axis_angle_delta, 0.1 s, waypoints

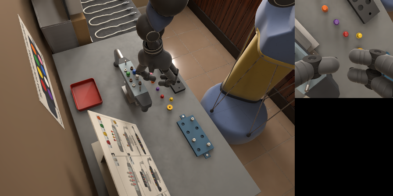R 557 -603 156, -10 15 -98, -6 99 16, 12, tips 0 -18 159, 15 16 160, -15 16 160. Base. Camera 992 -527 769, -49 -12 -86, -33 94 6

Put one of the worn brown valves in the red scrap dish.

position: 2.0 -7.3 1.5; rotation: 0.05 0.13 -0.99 14.7; gripper: 1.1; thumb: 0.0 0.0 0.0; index: 0.0 0.1 0.1; middle: 0.0 -0.1 -0.1
base: 0.0 0.0 0.0
